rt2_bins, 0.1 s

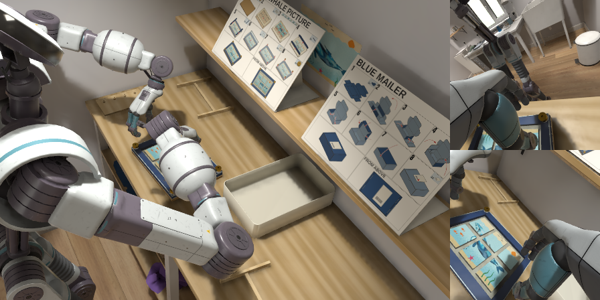R 513 116 173, 1 -1 -100, 91 41 0, 59, tips 21 18 154, 33 98 155, 9 98 155. L 463 374 137, -1 0 -100, 88 48 -1, 60, tips 21 -18 153, 33 -98 155, 9 -98 154. Base. Camera -25 -972 1342, 40 61 -68, 86 -51 5

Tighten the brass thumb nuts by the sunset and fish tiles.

0 125 128 128 128 127 133 127 128 128 128 128 128 128 128 128 128 131 128 132 128 128 155 126 128 128 128 128 128 128 128 128 128 128 128 128
